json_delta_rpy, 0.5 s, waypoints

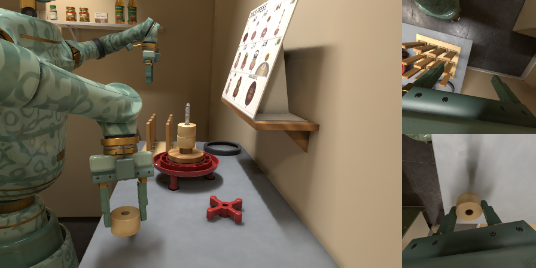R 401 -349 70, 8 -23 -97, 95 32 0, 55. L 389 425 276, 0 0 -100, 0 100 0, 110. Base. Camera 485 -851 362, 10 96 -24, 99 -10 4

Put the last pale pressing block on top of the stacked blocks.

{"right": {"position": {"x": 55.1, "y": 140.2, "z": 103.2}, "rotation": {"roll": -0.1, "pitch": 0.1, "yaw": -0.5}, "grip": 0.41}, "left": {"position": {"x": 0.0, "y": 0.1, "z": 0.0}}, "base": {"forward": 0.1, "left": 0.1, "turn_left": 0.0}}
